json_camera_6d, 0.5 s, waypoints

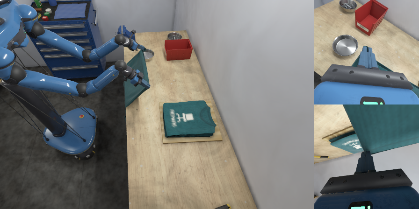R -64 -124 1190, 70 49 52, 13 -80 58, 3. L -119 -462 1431, 66 1 75, 56 65 -51, 3. Base. Camera 1991, 3 -58 -81
{"right": {"position": [-0.064, -0.124, 1.190], "rotation": [-0.697, 0.344, 0.629, 0.129, -0.803, 0.582], "gripper": 0.003}, "left": {"position": [-0.119, -0.462, 1.431], "rotation": [0.497, -0.758, -0.422, 0.563, 0.652, -0.508], "gripper": 0.003}, "base": [0.000, 0.000, 0.000]}

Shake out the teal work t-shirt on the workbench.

{"right": {"position": [-0.063, -0.124, 1.190], "rotation": [-0.694, 0.347, 0.631, 0.129, -0.802, 0.583], "gripper": 0.005}, "left": {"position": [-0.119, -0.463, 1.431], "rotation": [0.496, -0.757, -0.424, 0.564, 0.653, -0.506], "gripper": 0.001}, "base": [0.047, 0.001, 0.000]}
